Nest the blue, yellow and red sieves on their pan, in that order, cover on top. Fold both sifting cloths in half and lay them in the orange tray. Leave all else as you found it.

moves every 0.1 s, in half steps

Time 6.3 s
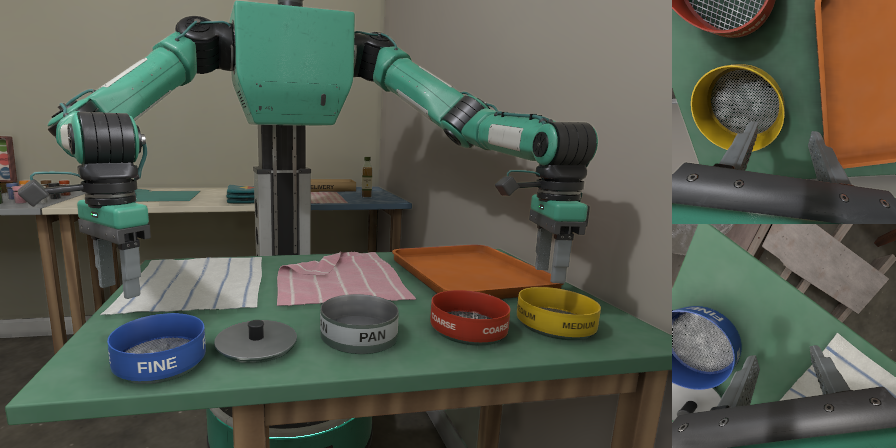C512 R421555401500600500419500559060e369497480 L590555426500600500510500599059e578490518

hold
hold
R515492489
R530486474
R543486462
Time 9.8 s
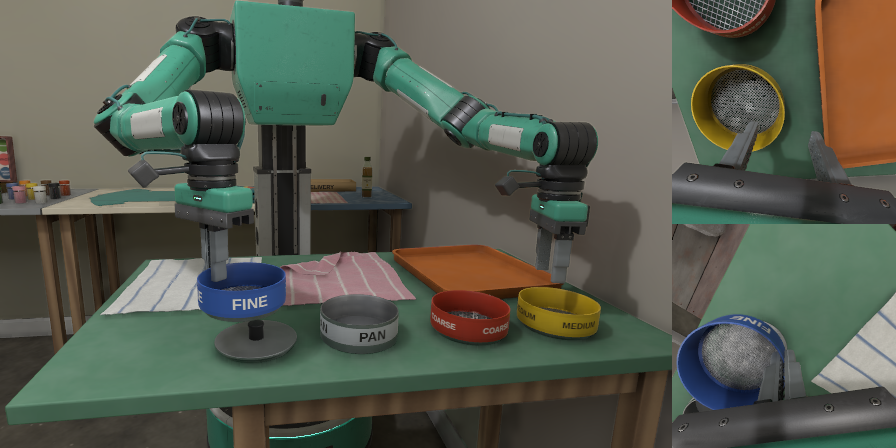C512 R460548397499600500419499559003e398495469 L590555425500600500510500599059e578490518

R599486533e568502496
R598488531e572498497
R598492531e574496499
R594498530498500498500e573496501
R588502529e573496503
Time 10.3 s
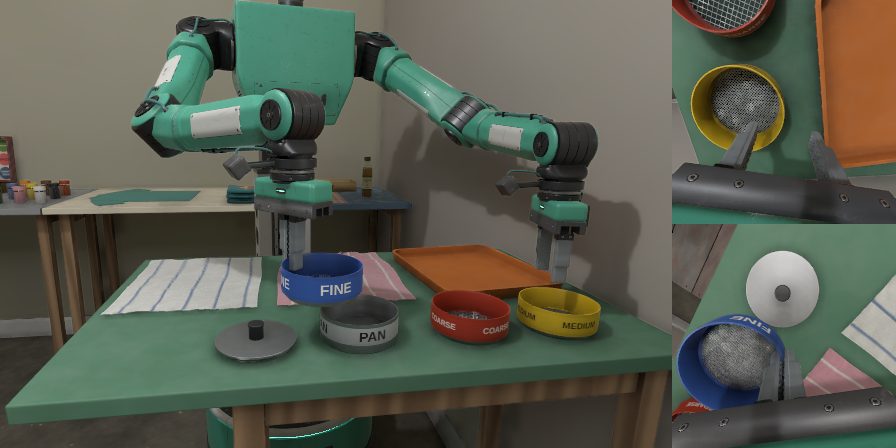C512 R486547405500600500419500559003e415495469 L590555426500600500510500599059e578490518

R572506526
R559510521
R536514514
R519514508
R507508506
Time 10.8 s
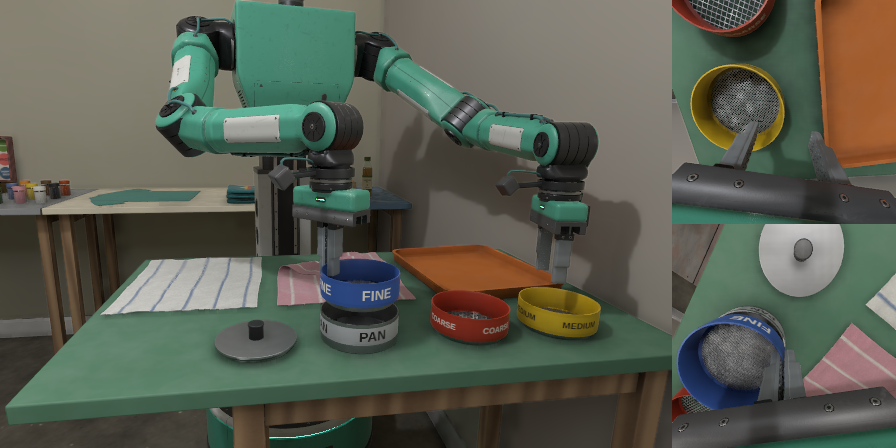C512 R498551409500600500419500559003e426495470 L590555426500600500510500599059e578490518

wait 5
R496498501
hold
hold
R498496502
hold
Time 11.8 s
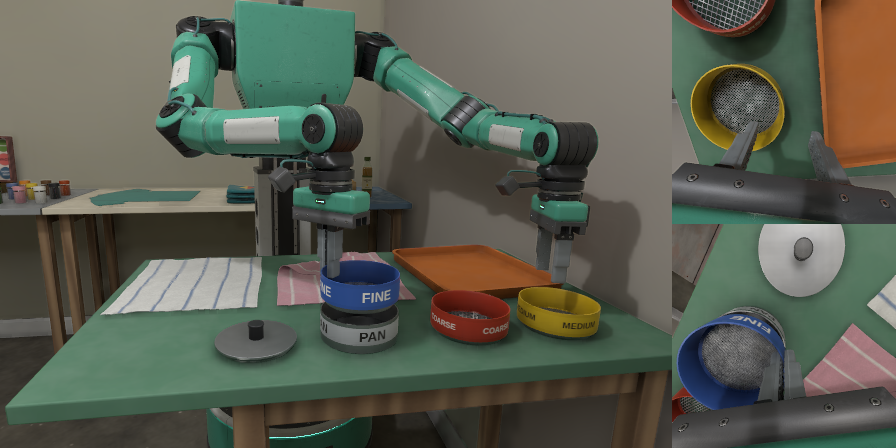C512 R498551409500600500419500559003e426495470 L590555426500600500510500599059e578490518

R498498502 L497498503500500500488
R500508502 L491510504
R502520502 L487524505500500500487
R502524502 L489530506
R500520502 L495528505500500500490
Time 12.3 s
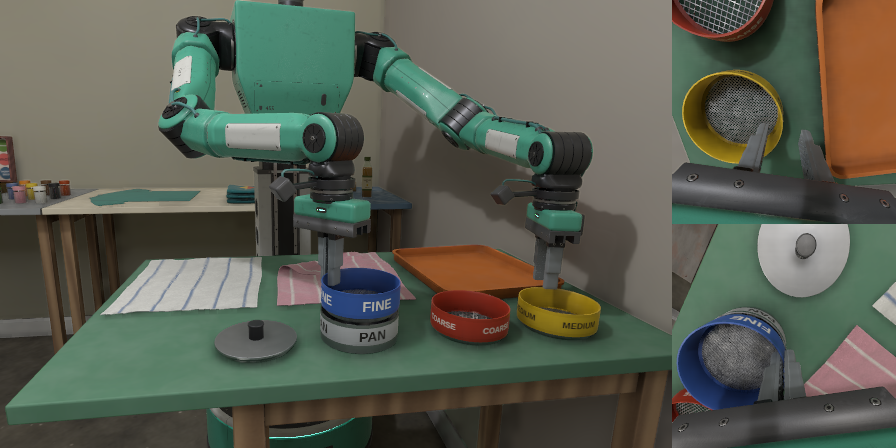C512 R498555409500600500420500559003e428495471 L588560426500600500510500599036e577491518

R500510502 L499526504
L497522503
L497512503
hold
hold
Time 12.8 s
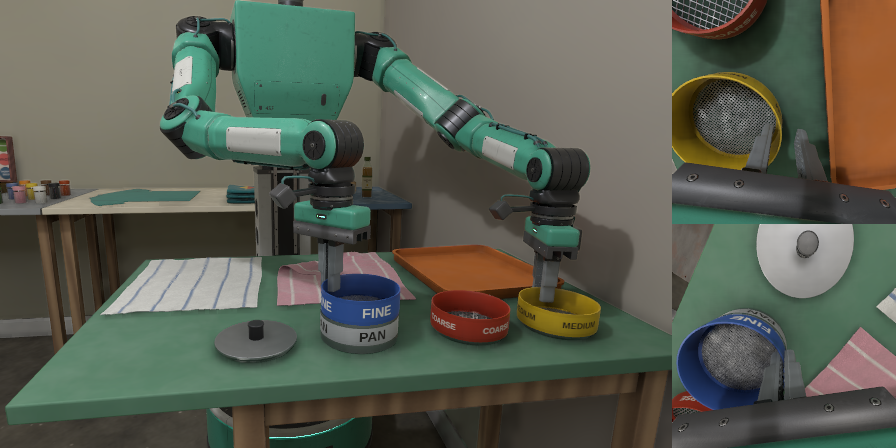C512 R498556409500600500420500559003e428496471 L588565426500600500510500599026e574492517

hold
hold
hold
L497494503
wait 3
R499498504500500500525 L497498503500500500474
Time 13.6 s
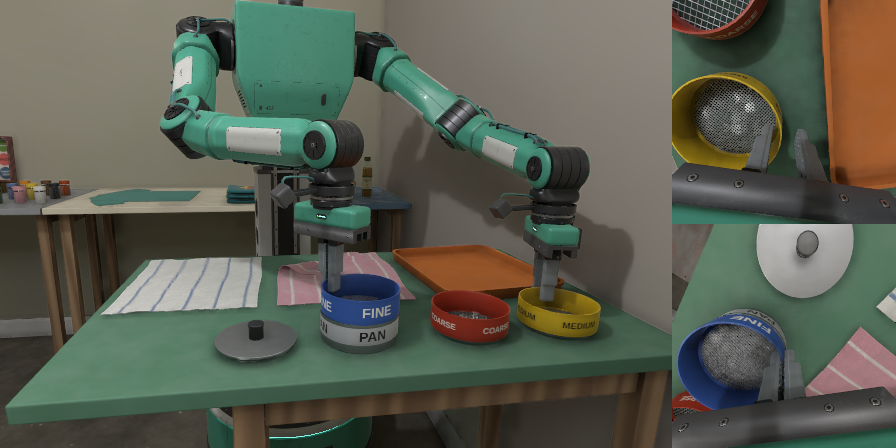C512 R498556409500600500420500559003e428496471 L588565426500600500510500599026e575492517

hold
R500498502
hold
R498484502 L499482504
R497456503 L500454502
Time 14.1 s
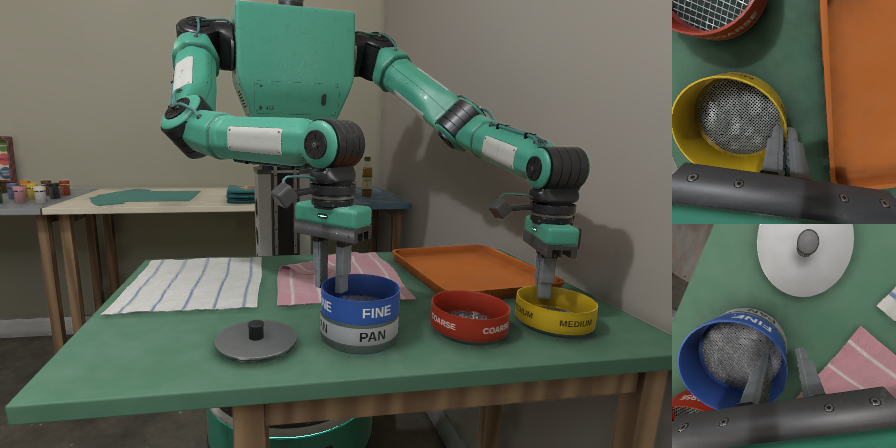C512 R499556409500600500420500559028e428495471 L588564426500600500511500599003e575492518

R487440495500500500508 L492432500498500500500
R465438482e483482486 L480426500
R440460467500500500524 L458434497
R421490457 L424442490
R416520451 L402454487
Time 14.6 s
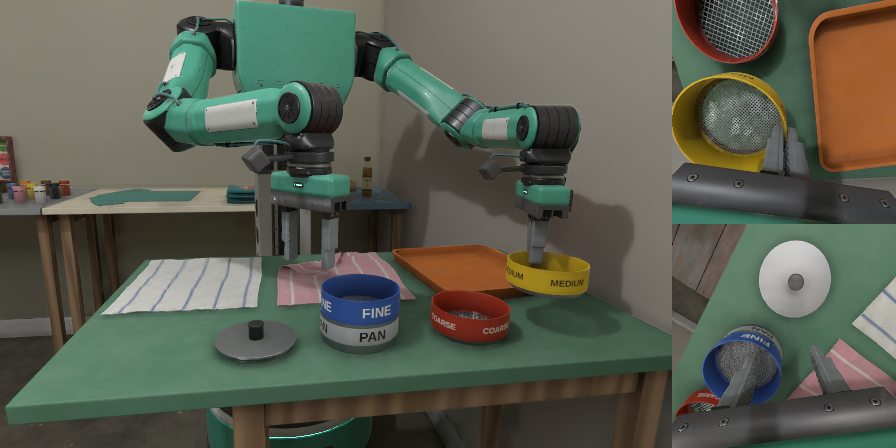C512 R488545402500600500420500559060e420492467 L580548425500600500510500599003e578491519

R420540454 L394464488
R438552466 L394470488
R458554479 L394474488500500502500e457494470
R476546489 L392478487
R488534497 L394482490
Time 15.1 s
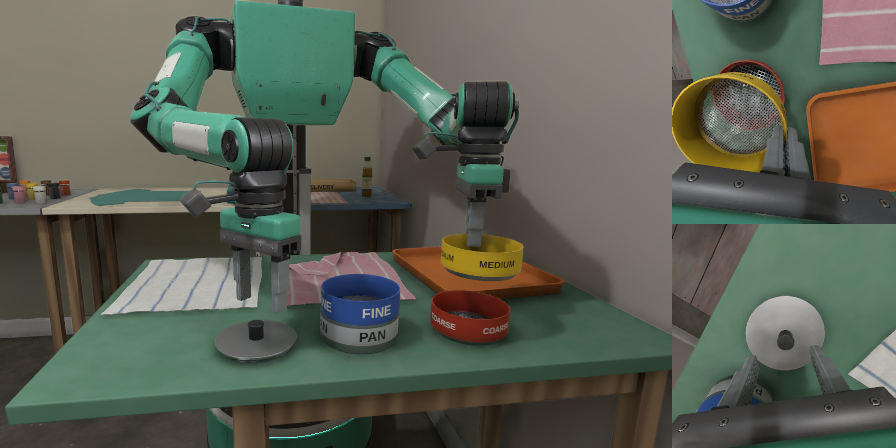C512 R474558393500600500420500559060e416492467 L552541421500600500511500599003e569492513

R496520501 L392484489
L392486489
L396490488
L398494488
L408498491
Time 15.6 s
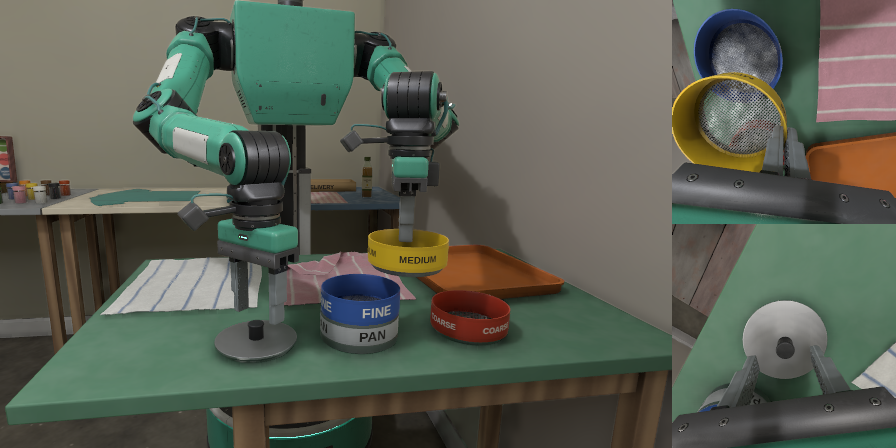C512 R473561393500600500420500559060e417493468 L524538417500600500511500599003e552491506

L424506494
L444510496
L465512499
L484510501
hold
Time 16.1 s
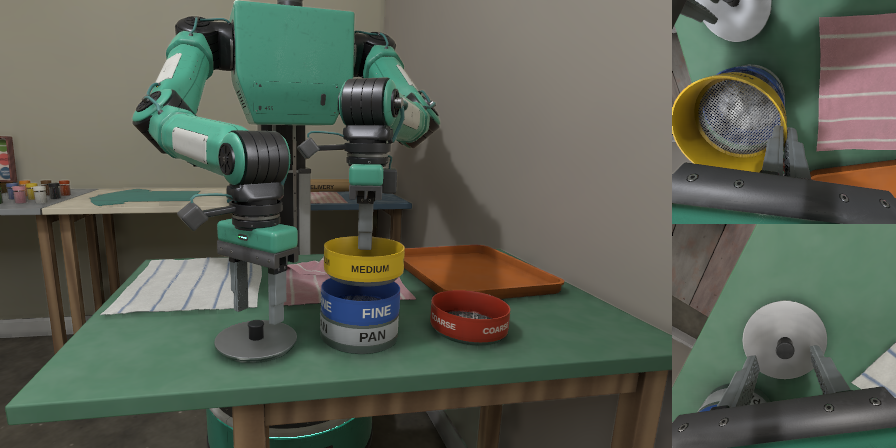C512 R473561393500600500420500559060e417493468 L510541415500600500511500599003e543490504

hold
hold
hold
L502498502
L503500503
hold
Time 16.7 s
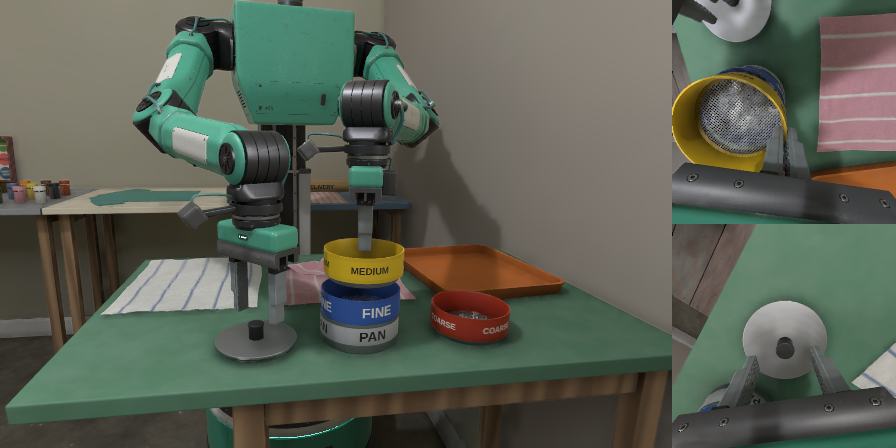C512 R473561393500600500420500559060e417493468 L511542415500600500511500599003e543490504

hold
hold
L498508502
L496520501
L496524501
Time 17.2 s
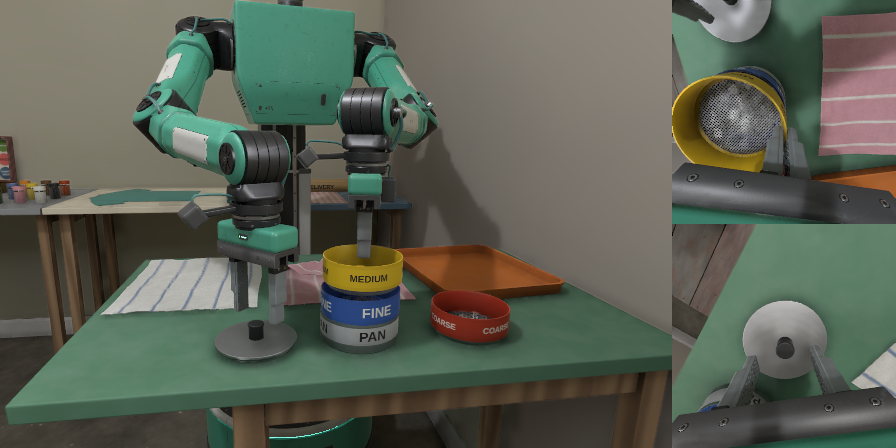C512 R473561393500600500420500559060e417493468 L510545415500600500511500599003e542490504

L498520502
L500510502
hold
hold
L501496504500500500525
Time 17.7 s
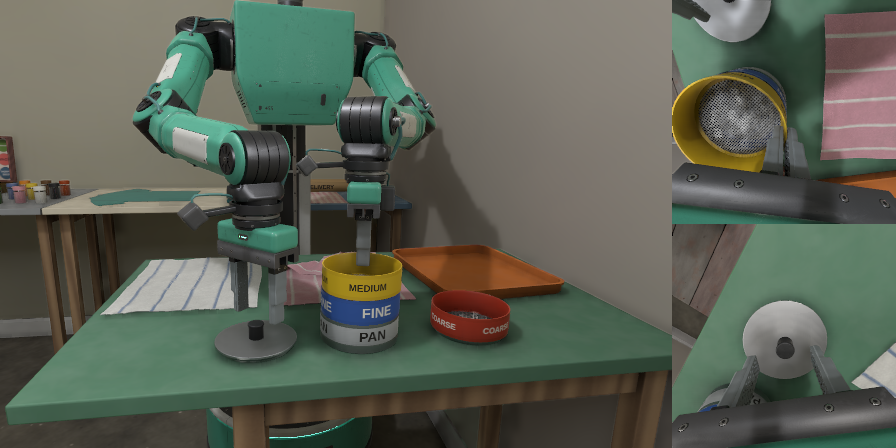C512 R473561393500600500420500559060e417493468 L510548415500600500511500599007e540491504

hold
hold
hold
L499494504
L500472502
L505448503500500500503
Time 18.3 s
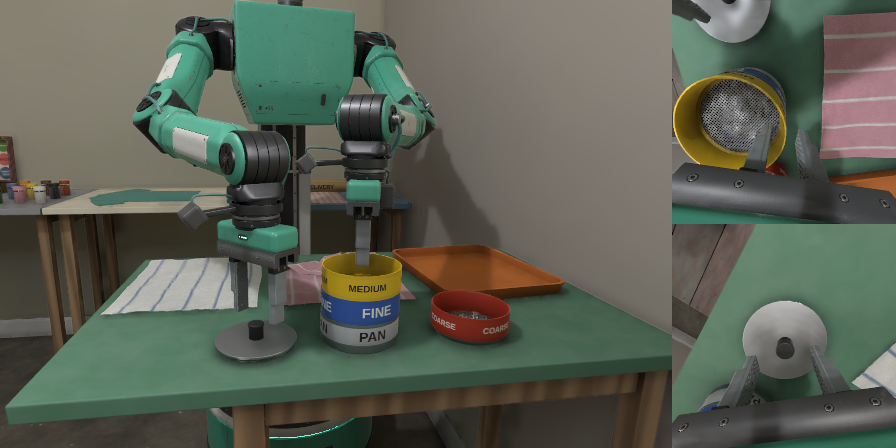C512 R473561393500600500420500559060e417493468 L510545415500600500511500599028e541490504

L527442506500496500500
L555456512500490500522
L581482515500484500500
L597508517500482500507
L603528518500482500500
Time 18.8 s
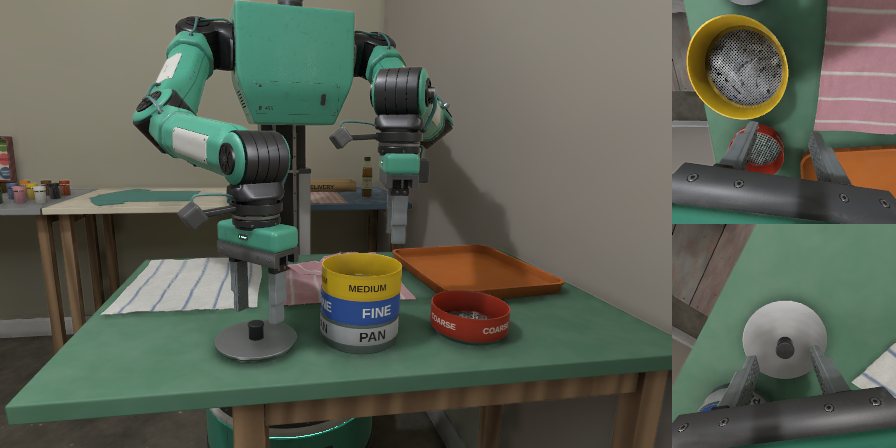C512 R473561393500600500420500559060e417493468 L525538417500600500501500600060e553491507

L599538517500482500500
L590550517500484500500
L577554514500486500500
L559556513500488500500
L539550508500492500500
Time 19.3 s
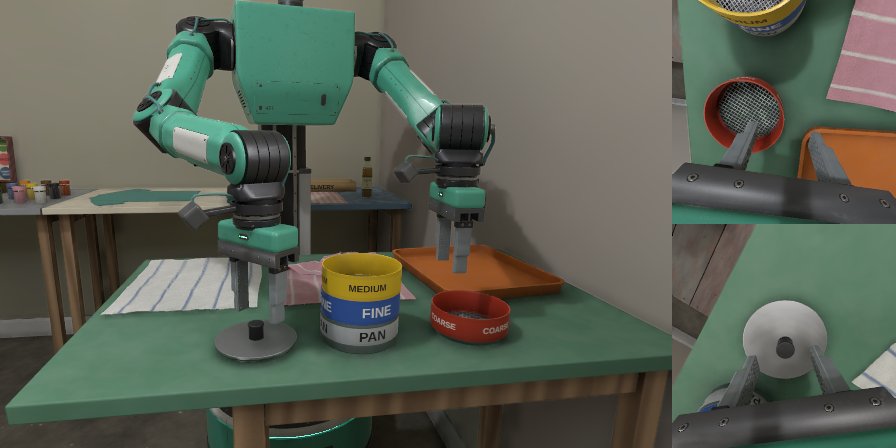C512 R473560393500600500420500559060e417493468 L547551420500600500487500599060e562496513

L521540507
L509528504
L501514504
hold
hold
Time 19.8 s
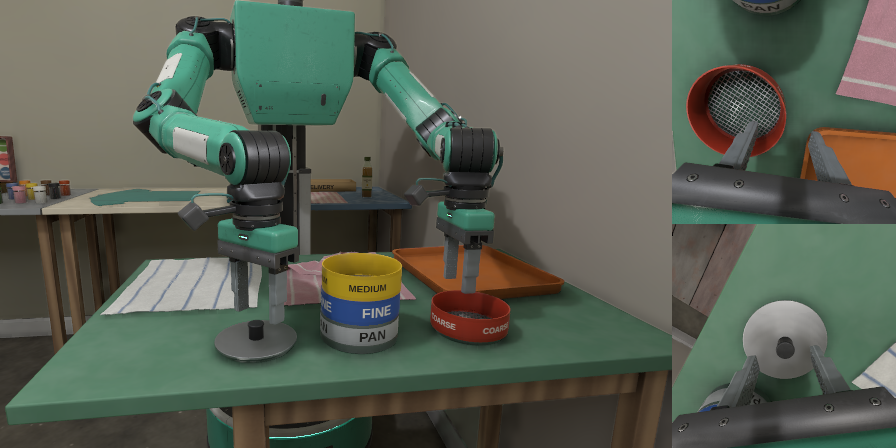C512 R473560393500600500420500559060e417493468 L550558421500600500485500599060e562497514

hold
L500498502
hold
L496506501498500500482
L489520502
L487530503500500500473
L493530503
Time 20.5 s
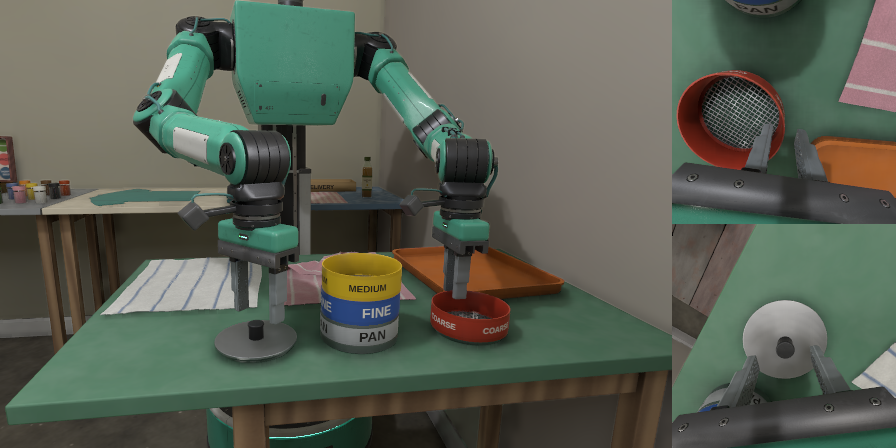C512 R473560393500600500420500559060e417493468 L548563421500600500485500599026e560498514

L497522503
L501510504
hold
hold
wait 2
L500498502500500500474
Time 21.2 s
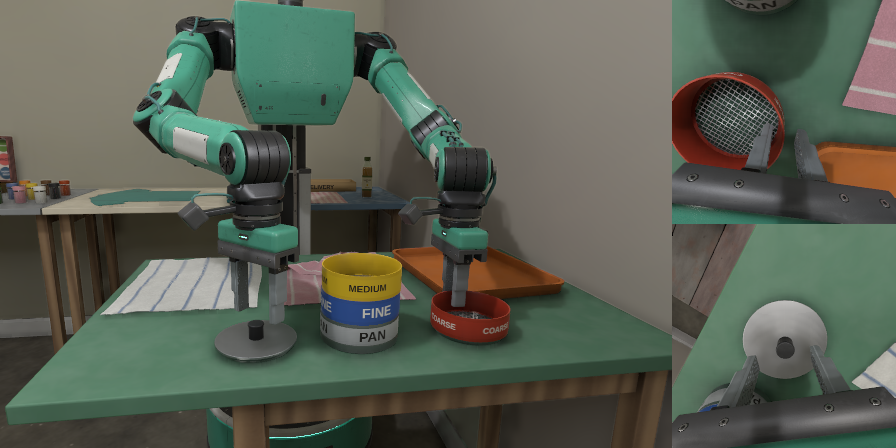C512 R473560393500600500420500559060e417493468 L548565421500600500485500599026e558499514

hold
hold
L499496504
L499492504
L500470502
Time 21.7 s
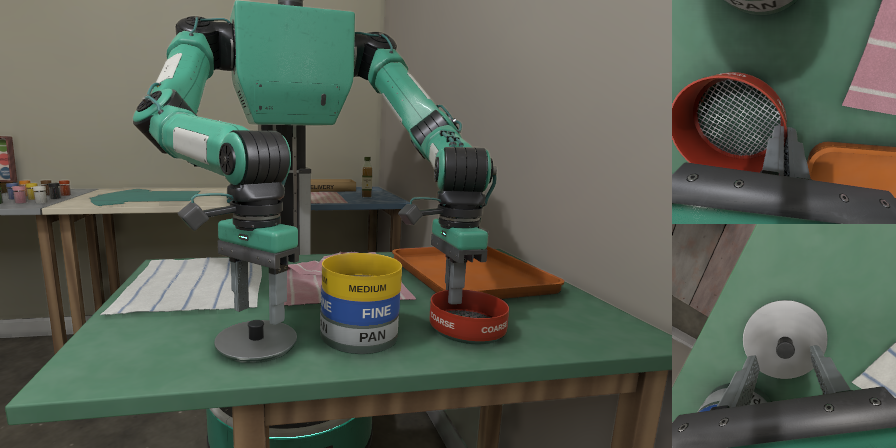C512 R473561393500600500420500559060e417493468 L548565421500600500485500599002e558499513

L500442502
L500414502e526476493
L498398502
L486392499
L468400497
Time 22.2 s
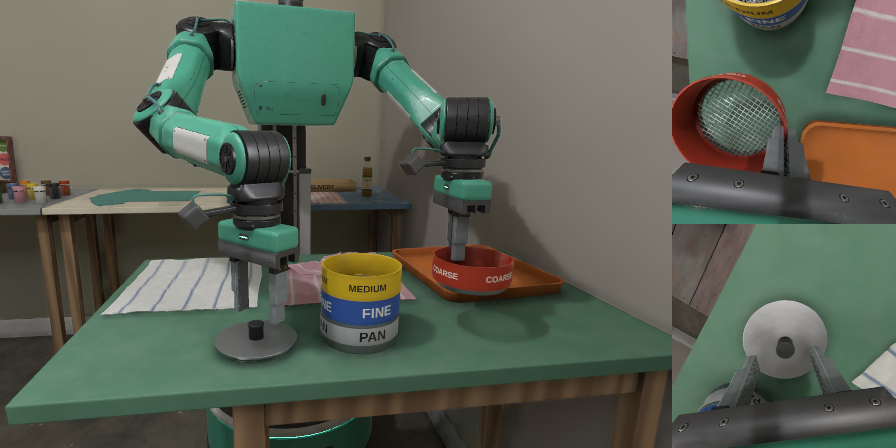C512 R473560393500600500420500559060e417493468 L548544420500600500485500599002e565494513

L442420496
L420436491
L406456490
L398470488
L400486491
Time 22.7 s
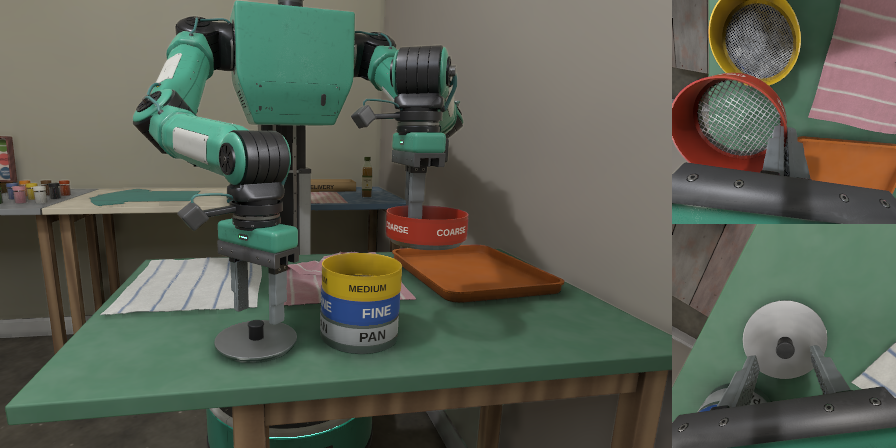C512 R473561393500600500420500559060e417493468 L527529418500600500485500599002e555489506

L404496492
L420506493
L440514495
L464518498
L481518502
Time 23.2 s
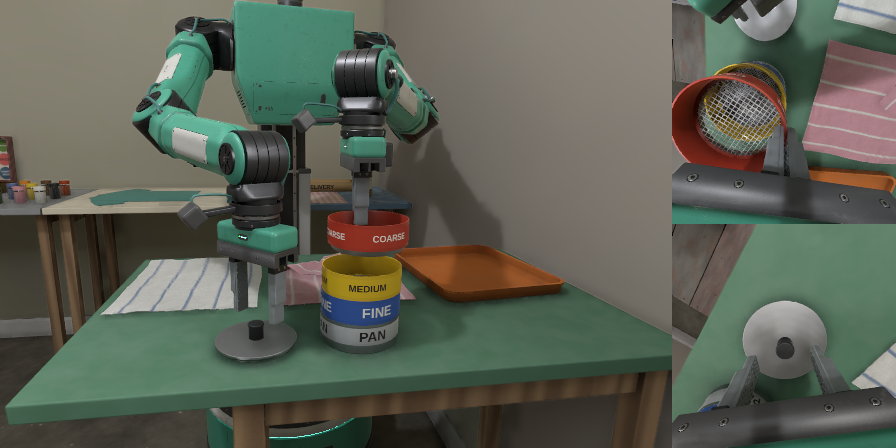C512 R473561393500600500420500559060e417493468 L508532415500600501485500599002e541488502

L493510503
hold
hold
hold
R495510503500500500490 L502508502
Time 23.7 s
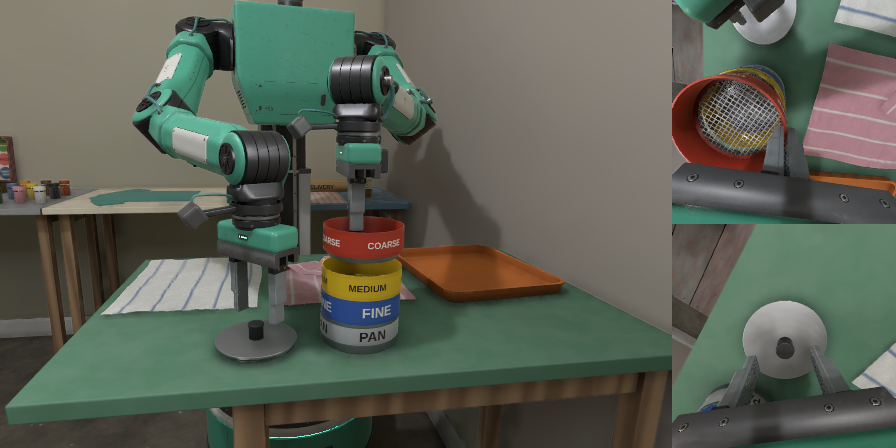C512 R473561393500600500420500559060e417493468 L507534415500600500485500599002e541488502

R492522500500500500482 L500520500
R494526501 L498524500
R500522502 L500520502
R501512504 L501512504
hold
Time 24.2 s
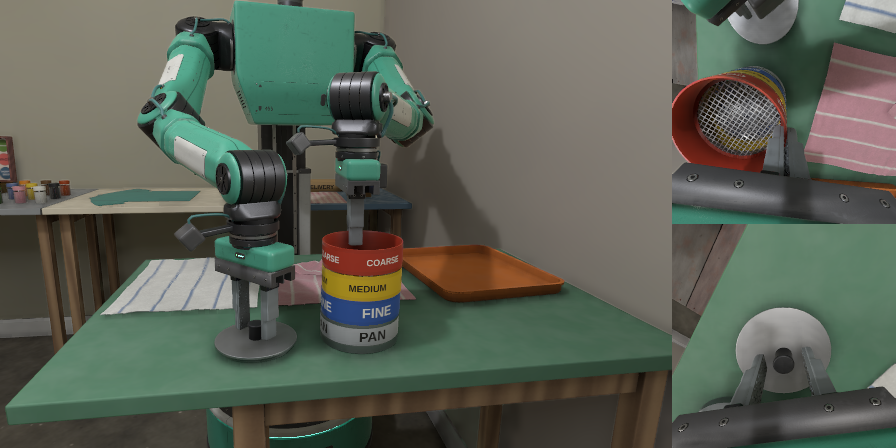C512 R472567393500600500420500559042e419494468 L506539415500600500485500599002e539489503

hold
hold
R499496504500500500460 L502498502500500500526
R499496504500500500460
R499496504500500500471
hold
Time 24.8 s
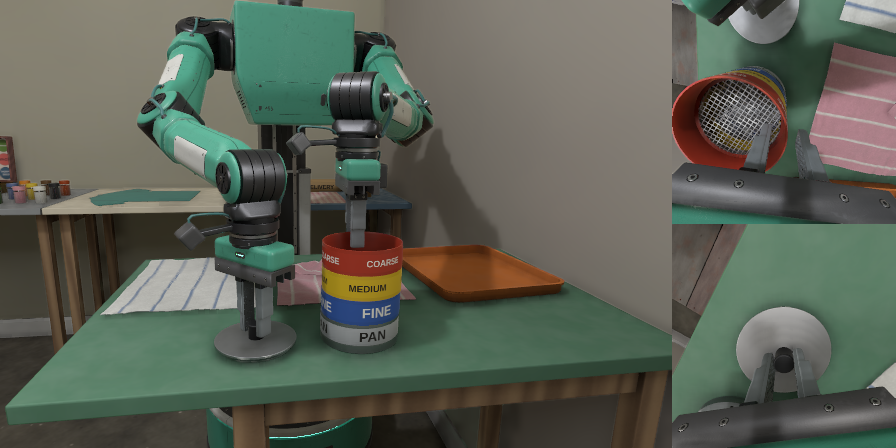C512 R472567393500600500420500559022e419494468 L506539415500600500485500599028e539489502

R501492504 L501494504
R502468502 L501472504
R502436502e491490494 L503450507
R500406502e484484488 L507442524
R499390504e481474484 L513450546500498502512
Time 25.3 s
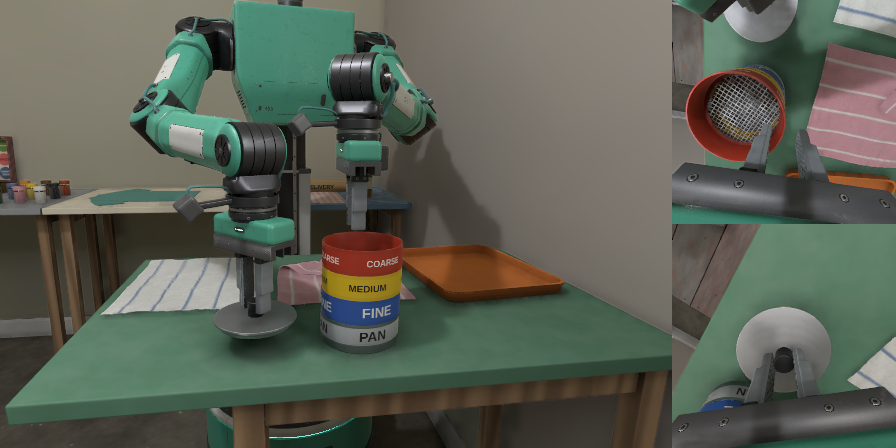C512 R472555393500600500420500559022e415493467 L507531416500600500485500599028e542489503

R503382503e487466483 L519470572
R507386506 L524488591500500500515
R529394508 L528502600e572546554
R552406513 L527510602e589524552
R582428520 L528518600e600504548
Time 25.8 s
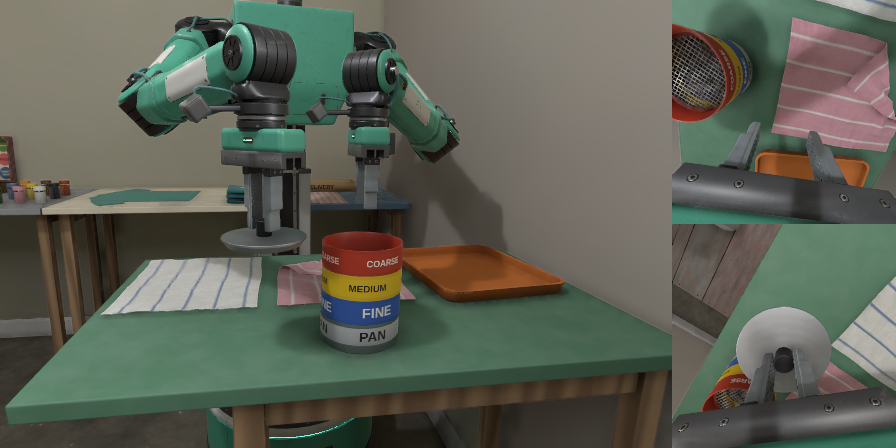C512 R477527394500600500420500559022e415484463 L513528439500600499485501599054e561500515

R599452523 L528524598e601490546
R605476525 L525530593e586494547
R603490524 L520532586e562508552
R588504521 L515534573
R566514516 L513530554
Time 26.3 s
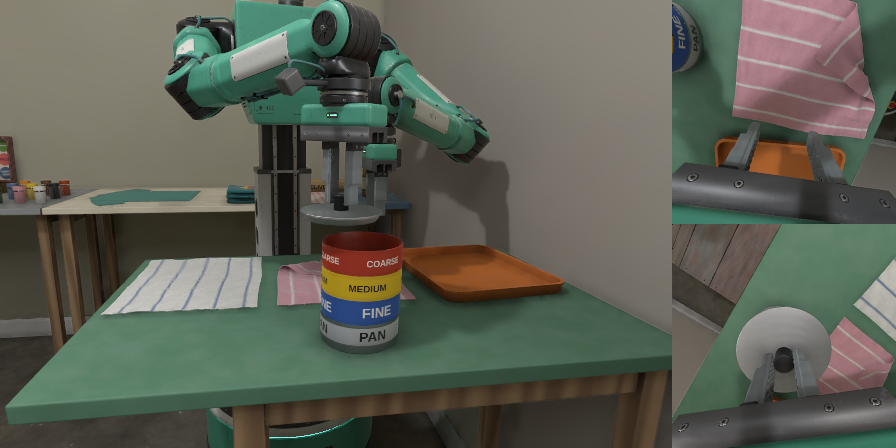C512 R504521399499600500420499559022e436476464 L519536462500600499485501599054e580501529

R541522511 L507528534
R521522507 L502522519
R503512505 L499512506
R497502503
L498498502
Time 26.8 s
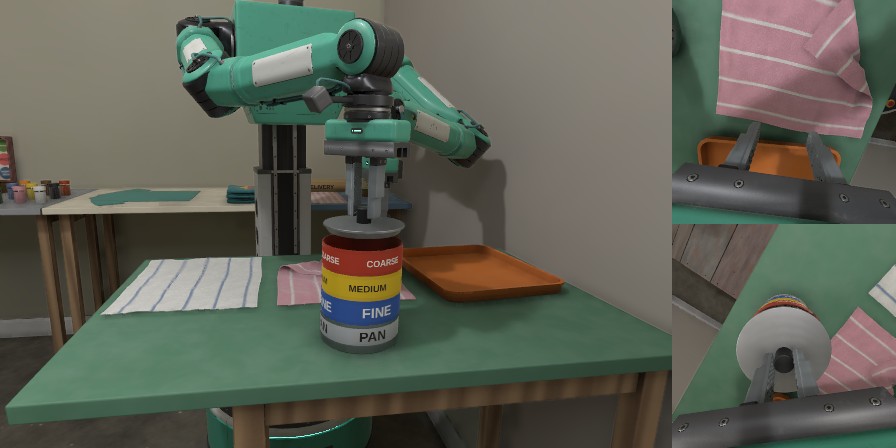C512 R510526401500600500420500559022e442476465 L520541466500600500485500599054e582503533

hold
hold
hold
L498498502
L496498501
hold
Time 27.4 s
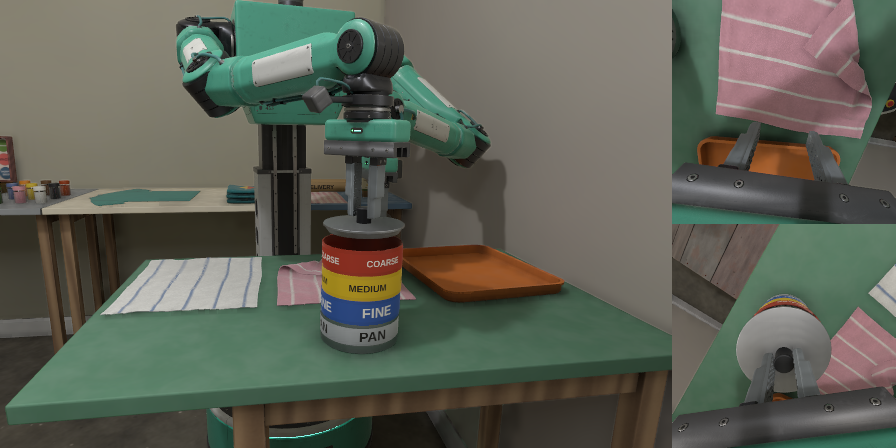C512 R510526401500600500419500559022e442475465 L520541466500600500485500599054e582503533

hold
hold
R497510505
R495520505
R495524503
R498518502
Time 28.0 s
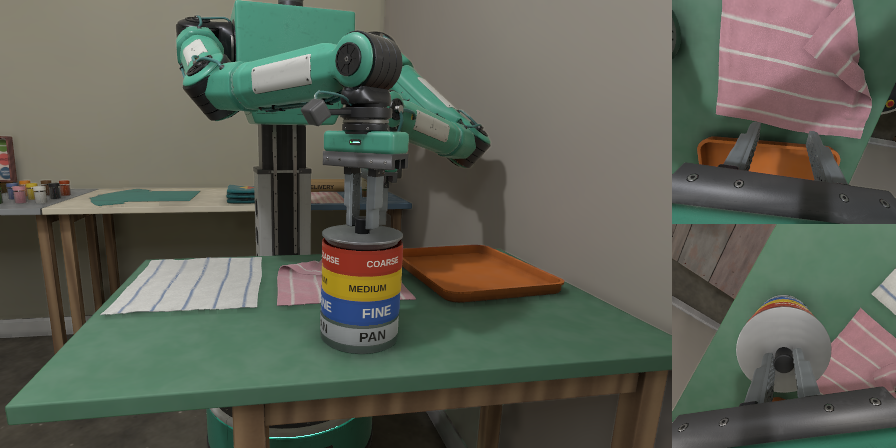C512 R509530401500600500420500559022e442477466 L520541466500600500485500599054e582503533

R497512503
R497502503
hold
hold
R499496504500500500524
hold
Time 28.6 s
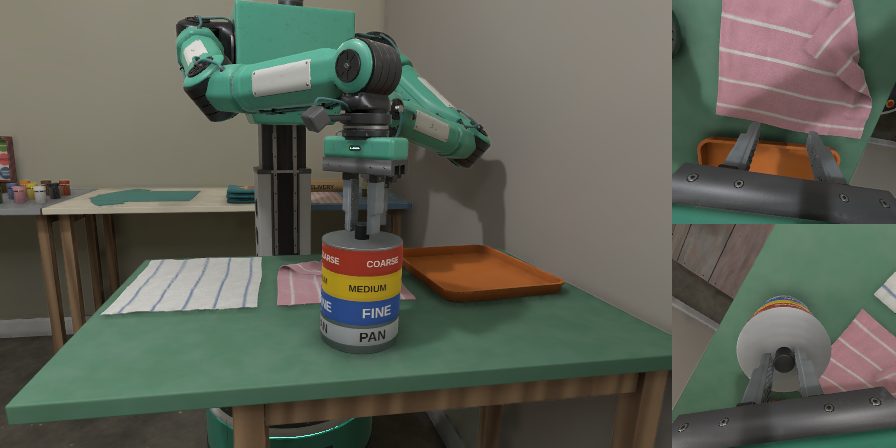C512 R509532401500600500419500559037e442477466 L520541466500600500485500599054e582503533

hold
hold
R495484503
R495460503
R481448510500504498500
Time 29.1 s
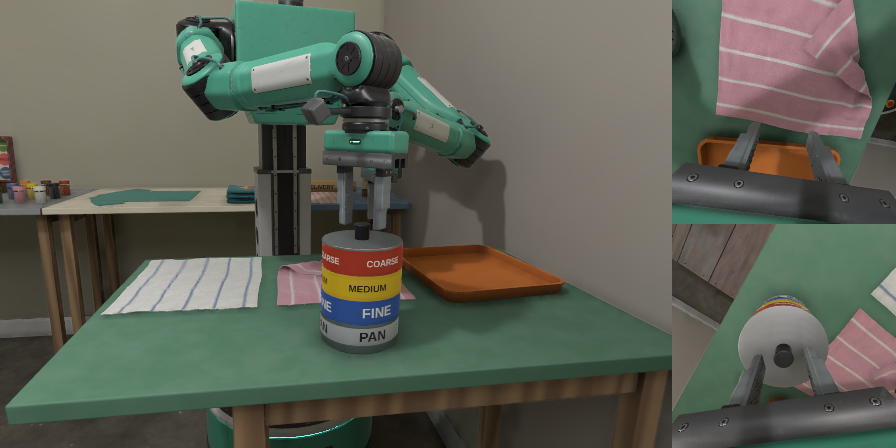C512 R509528401500600500419499559046e441476466 L520541466500600500485500599054e582503533

R456456525500510498500e444528492
R426478539500516500500e413550496
R408494548500520500500e390548497
R399508552500522500504e376534498
R400518554502522500500e381526503
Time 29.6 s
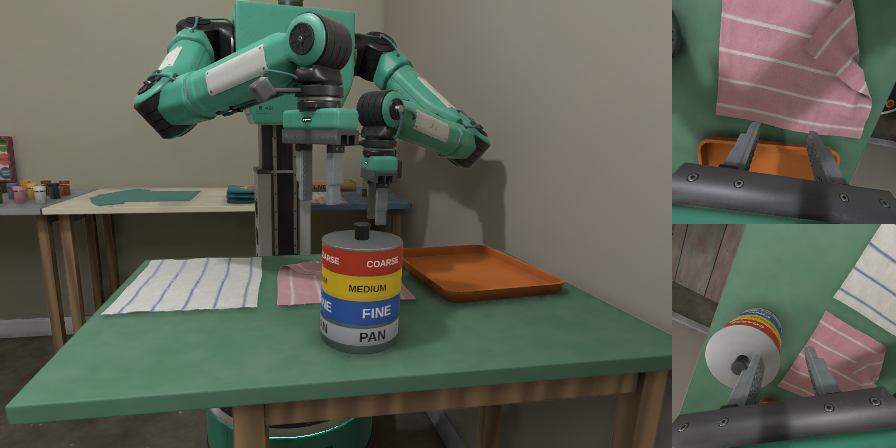C512 R491523410500600499429501570050e416486464 L520541466500600500485500599054e582503533

R402524555502522500500e387528513 L500500502
R405528553502522500500e390518517
R403530553502522500504e393516524 L486500499
R403532553502522500500 L462504498
R405534551502522500500 L435510498
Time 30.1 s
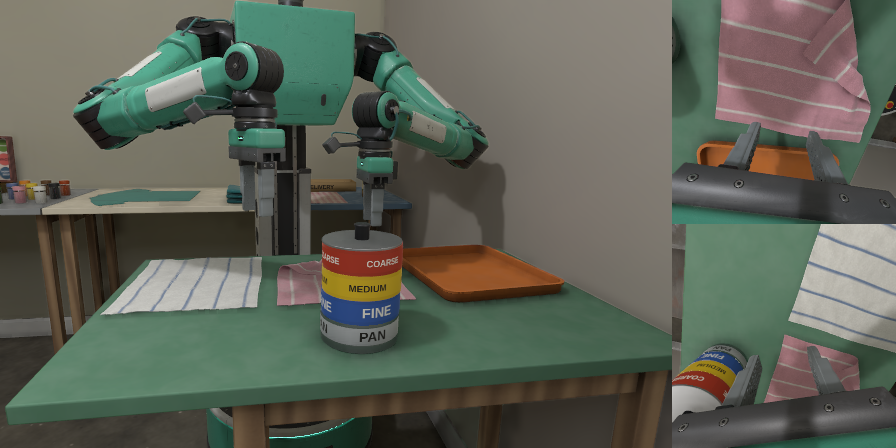C512 R466530424500600500444501583054e386492470 L516542466500600500485500599054e580504531

R405534551502522500500 L415514496
R405536551500520500500 L403518494500502500500
R407536552500520500500 L399518493
R410536550502520500500 L401520495
R411538551502520500500 L403520496
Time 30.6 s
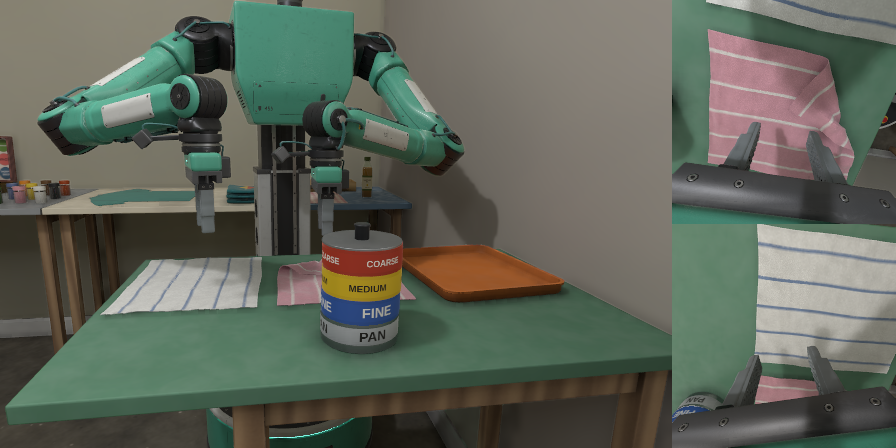C512 R441540436501600500461500592054e360496483 L492547463500600501486500599054e562508523

R410540550500522502500e421498563 L403522496498502502500
R410542550500522502500 L405524494
R414544549500520500500 L407526494
R419542546500518500500 L413526496500500500500
R428540542500516500500 L425528496500502500500
